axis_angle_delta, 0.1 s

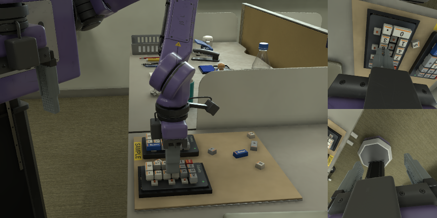R 386 -175 271, 0 0 -100, 0 -100 0, 94. L 459 111 56, 1 0 -100, -65 76 0, 4. Base. Camera 794 -404 466, -52 75 -40, 82 57 -1

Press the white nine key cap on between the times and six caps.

right position: 0.0 0.0 0.0
left position: 0.0 0.0 -0.6; gripper: 0.7
base: 0.0 0.0 0.0
